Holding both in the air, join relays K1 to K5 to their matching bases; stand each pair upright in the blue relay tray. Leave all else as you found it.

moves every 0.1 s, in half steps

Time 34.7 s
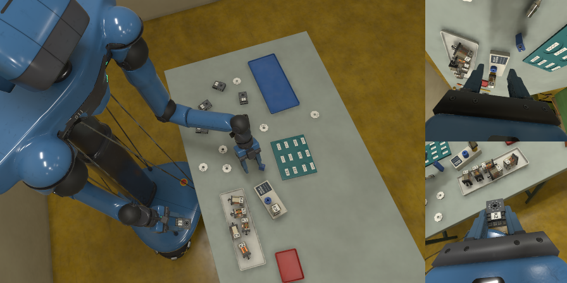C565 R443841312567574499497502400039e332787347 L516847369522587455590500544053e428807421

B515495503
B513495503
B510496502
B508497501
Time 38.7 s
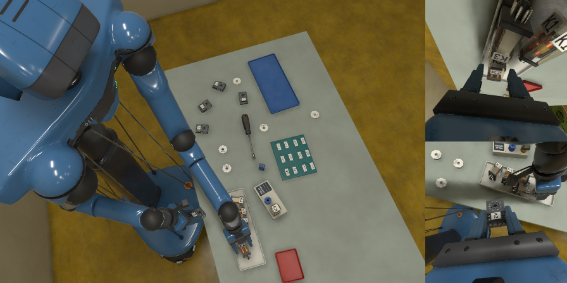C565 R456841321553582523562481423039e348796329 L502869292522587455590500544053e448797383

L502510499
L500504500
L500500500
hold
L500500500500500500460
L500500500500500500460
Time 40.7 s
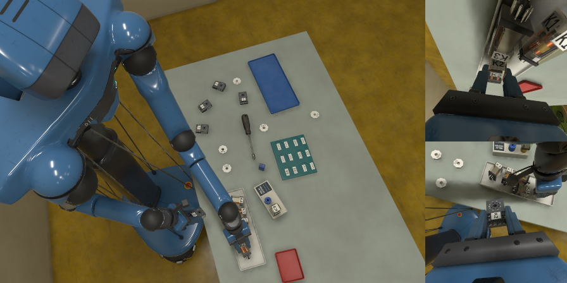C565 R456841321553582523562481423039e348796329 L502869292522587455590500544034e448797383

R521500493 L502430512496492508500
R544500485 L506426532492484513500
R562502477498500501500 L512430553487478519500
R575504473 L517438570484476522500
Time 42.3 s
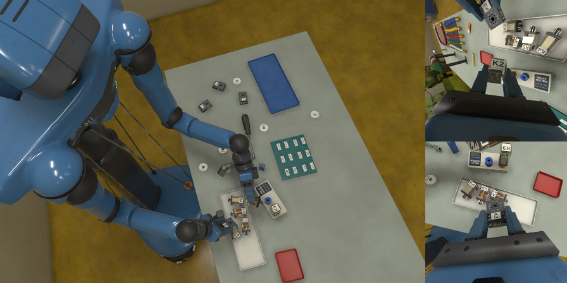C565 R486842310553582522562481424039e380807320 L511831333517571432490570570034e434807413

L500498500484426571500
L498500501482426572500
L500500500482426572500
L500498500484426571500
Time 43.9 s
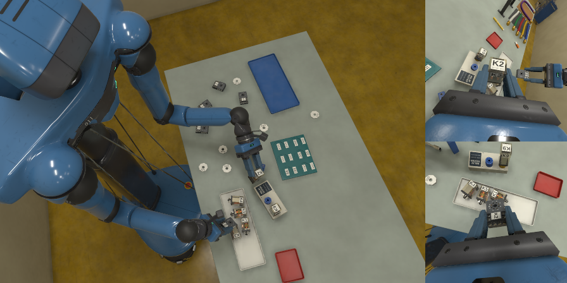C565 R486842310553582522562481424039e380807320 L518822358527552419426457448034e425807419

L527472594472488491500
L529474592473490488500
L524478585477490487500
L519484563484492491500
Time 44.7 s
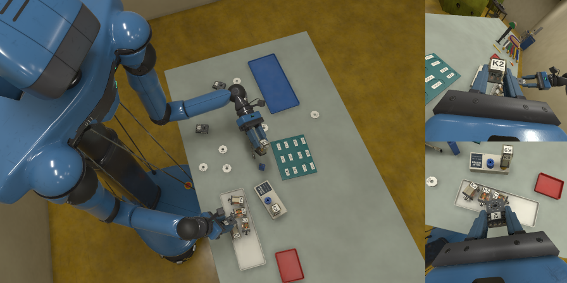C565 R488842313553582522562481424039e380807320 L523816381540527412426454452034e421807419

R528490564 L466514431
R532488578 L459518421498500501500
R534486583 L455518418
R534486577 L456520420
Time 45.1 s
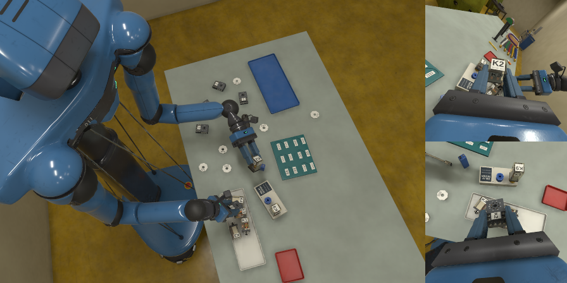C565 R494840329553582522562481424039e385807317 L515820364540527412426453452034e412807420

R529486562 L457522424
R520488540 L462522439
R511490521 L469520458
R505496509 L481514475
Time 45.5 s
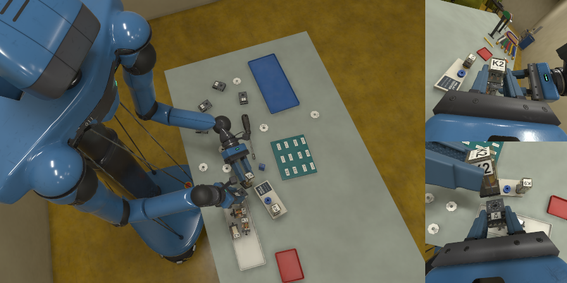C565 R499837339553582522562481424039e391807317 L507825350540527412426453452034e407806424

R501498502 L489508487
L494504496
hold
R500500500
hold
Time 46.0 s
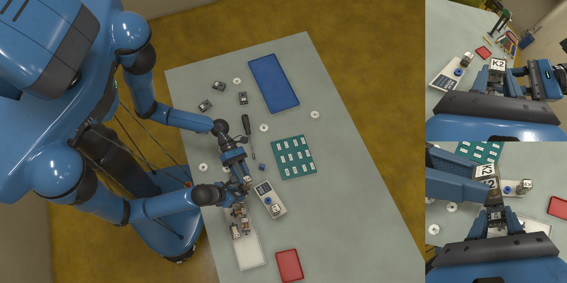C565 R499837339553582522562481424039e391807317 L506826349540527412426453452034e407805425

hold
L499502498
L499506498
L497508499
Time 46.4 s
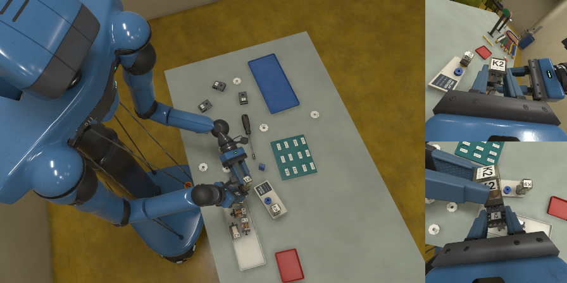C565 R499837339553582522562481424039e391807317 L506827348540527412426453452034e407805425

L497508497
L496508495
L496508495
hold
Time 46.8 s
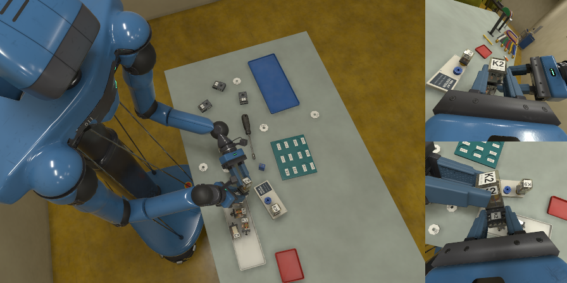C565 R499837339553582522562481424039e391807317 L505829347540527412426453452034e407805426

hold
hold
R501496502501500497500 L498502501
R503494501 L497504499501500502500
R503492503501498497500 L496504499
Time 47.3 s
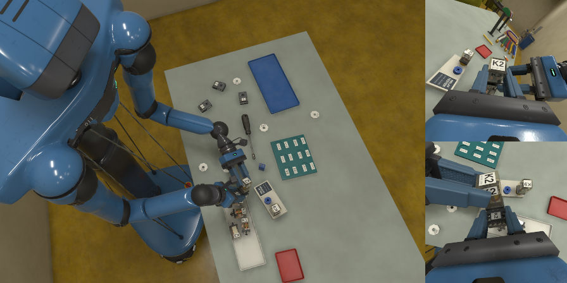C565 R499837339553582522562481424039e391807317 L505829347540526412426453452034e407805426

R505492503501498497515 L495506497
R505492503 L495506497
hold
hold
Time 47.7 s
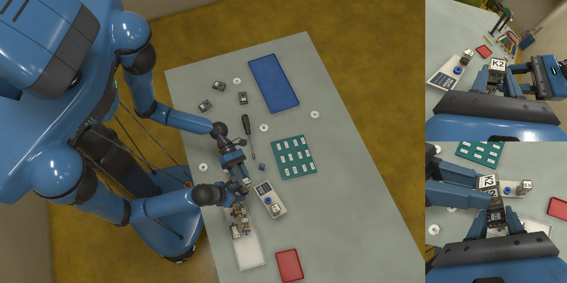C565 R500836340553581523562481424049e392807317 L505830347540527412426453452034e406805426

hold
hold
R500502500501500497500 L501498502
R506502504504498492500 L507496508494500506500
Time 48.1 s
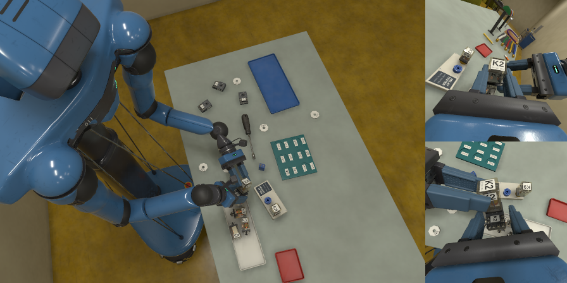C565 R500836340555580524562480424054e391807317 L505830348539527412427452452034e407805426

R512504511508494487500 L513494515487500513500
R520508516511490482500 L522492520480500517500
R523508518514488478500 L527492525477500520500
R520508514517488475500 L528492526476500523500
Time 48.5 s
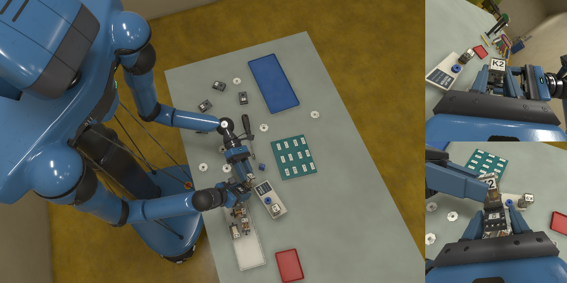C565 R505838344563569536565478427054e389807317 L510828353536519409435435461034e410806422

R516508511518488477500 L525494525476500523500
R511504507514490480500 L522494520479500520500
R508502504509492484500 L516494516484500514500
R505500503506496492500 L508496510492500507500
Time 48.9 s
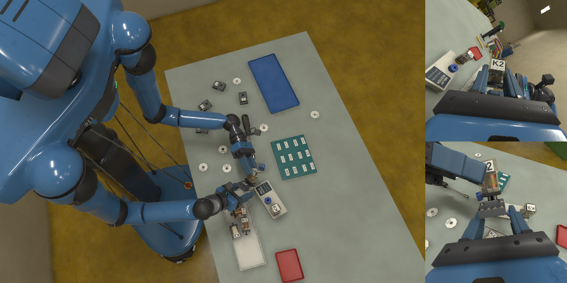C565 R507839345569556546567477429054e387807317 L514827357534510406444422471034e416807420

R501500502
hold
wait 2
R501500502
R501500504500500500460
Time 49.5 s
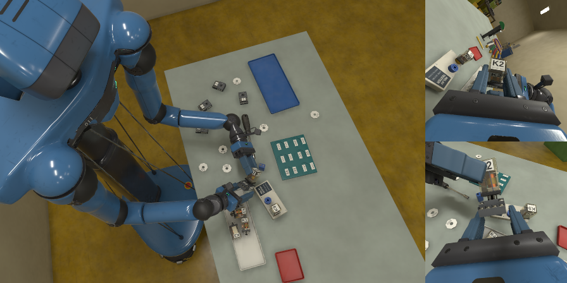C565 R507839345569556547567477429054e387807317 L514827357534510407444422471034e416807420

R501500502500500500460
R500500500500500500460
hold
R498500501500500500460
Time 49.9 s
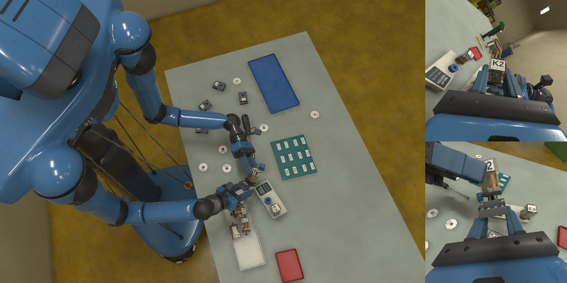C565 R507839345569556547567477429039e387807317 L514827357534510407444422471034e416807420

R498500501500500500490
R501498502500500500490 L499500498
R506494504502500499490 L494504496
R509488508501498497500 L489508493501502502500
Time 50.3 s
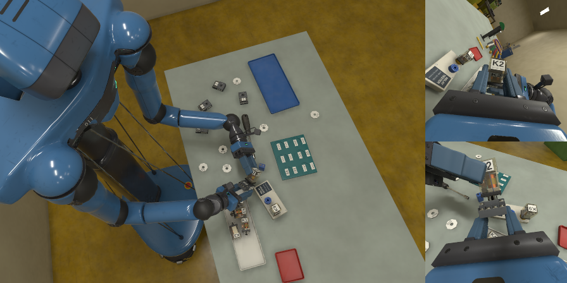C565 R507839346568556547567478429038e387807317 L514827357535510407444422471034e415807420

R515482512503498495500 L484512489501506504500
R518478515 L478516486503508503500
R522472516504500492500 L473522484504508505500
R525468519 L470524480504510507500
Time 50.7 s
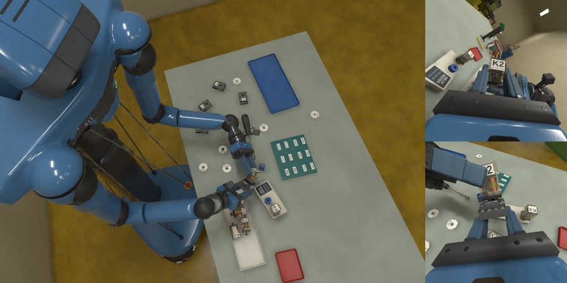C565 R508839346568557547567477429039e388807317 L513828357536509407444423471034e414807420

R527468516
R524470515
R518478511 L482518485503510508500
R510488505506502494500 L490510491502508506500
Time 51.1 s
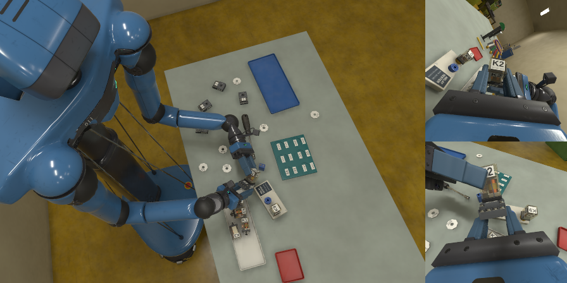C565 R508839346568557546567477430039e388807317 L513828357535510407444423471034e414807420

R503496501503502497500 L499504496499504504500
R495504497502502499500 L504498501498502501500
R494504496 L507494502
hold
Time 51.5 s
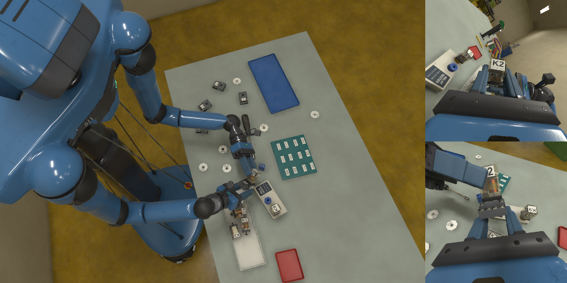C565 R508839346569556546566477429039e388807317 L514828356533510406444422472034e416807420

hold
R493504498
hold
R497502499 L503496501
R500500500500500500515 L502498499500498500500
L500500500500500500500
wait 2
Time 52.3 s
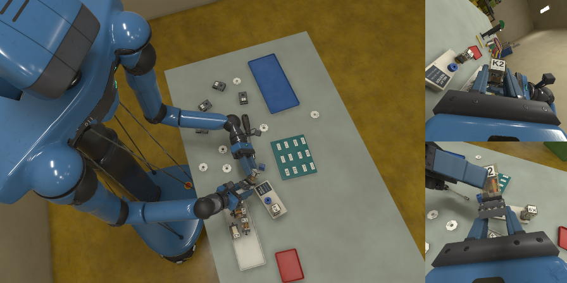C565 R508839346569556546566477429043e388807317 L514828356533510406444422472034e416807420

R500498500
hold
R499500498 L500498500
R496504493 L504492505
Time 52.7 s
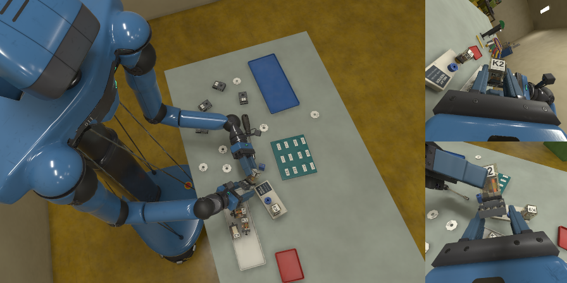C565 R508839346569556546566477429053e388807317 L514828356533510406444422472034e416807420

R491510486500498500500 L511486515
R487514475497492499500 L524480539504494501500
R490510465497484497510 L534476564510488499500
R509490470496476493500 L535490585515484499500
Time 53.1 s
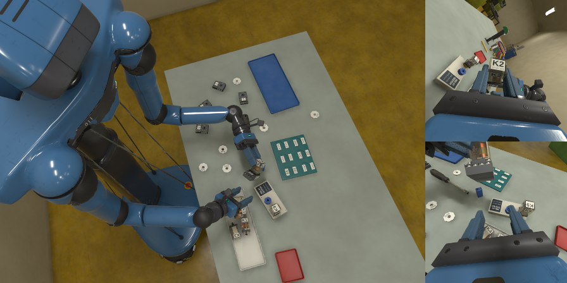C565 R506841340566555551572475435053e387807317 L519824367539515409445424464034e417807419

R529466480495468491500 L531506599517478501500
R539456489493466492500 L528518607519476500500
R540456493493466492500 L528522607521476499500
R540456493493464492500 L526522607521476499500
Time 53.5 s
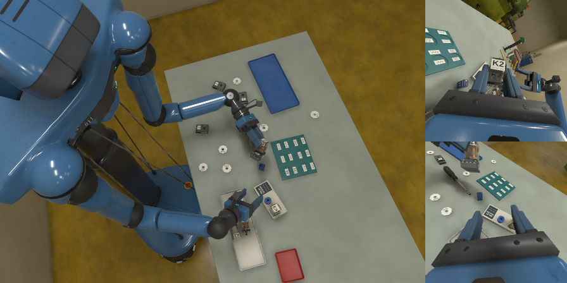C565 R515832337554554565584467457063e402807315 L525828391554528421454431444034e416807417

R537454492493464492500 L524522608521476499500
R535454492493466492500 L524524608521476499500
R537456492493466492500 L524524610521476499500
R538456494493464492500 L524522610521476499500
